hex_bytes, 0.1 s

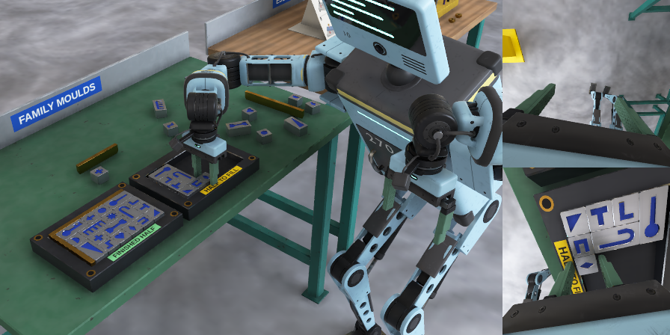R -120 944 1311, 0 100 0, -79 0 62, 45. L 296 721 866, 0 100 0, -60 0 80, 110. Base. Camera 997, 0 57 82, 100 0 0

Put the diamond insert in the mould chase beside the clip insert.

8037FB7FB80080080089D800800800800800800000800800800
